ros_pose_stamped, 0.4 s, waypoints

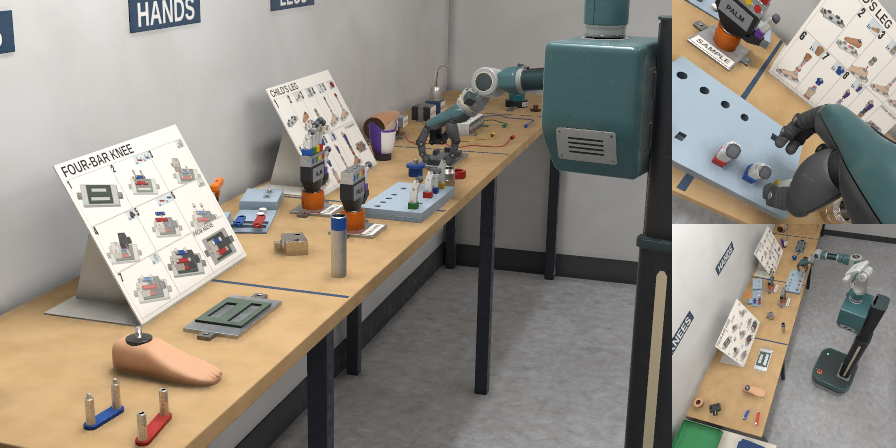R 612 -454 891, 7 1 -100, 98 21 7, 42, tips 15 18 124, 24 75 126, 6 75 125, -10 41 66, -22 40 59. Base. Camera -581 1755 1408, 54 -80 -26, -83 -56 0
pose: {position: {x: 0.6115, y: -0.4545, z: 0.8911}, orientation: {x: 0.629, y: 0.776, z: 0.027, w: 0.024}}
gripper: {position: 0.0421}
thumb: {thumb_x: 0.0149, thumb_y: 0.0181, thumb_z: 0.1245}
index: {index_x: 0.0237, index_y: 0.0749, index_z: 0.1256}
middle: {middle_x: 0.0062, middle_y: 0.0755, middle_z: 0.1254}
ring: {ring_x: -0.0096, ring_y: 0.0406, ring_z: 0.0655}
little: {little_x: -0.0216, little_y: 0.0395, little_z: 0.0590}
base: {forward: 0.0000, left: 0.0000, turn_left: 0.000}

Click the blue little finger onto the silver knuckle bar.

pose: {position: {x: 0.6134, y: -0.4532, z: 0.8518}, orientation: {x: 0.633, y: 0.773, z: 0.027, w: 0.024}}
gripper: {position: 0.0241}
thumb: {thumb_x: 0.0150, thumb_y: 0.0288, thumb_z: 0.1245}
index: {index_x: 0.0237, index_y: 0.0636, index_z: 0.1256}
middle: {middle_x: 0.0061, middle_y: 0.0647, middle_z: 0.1254}
ring: {ring_x: -0.0097, ring_y: 0.0413, ring_z: 0.0649}
little: {little_x: -0.0215, little_y: 0.0392, little_z: 0.0588}
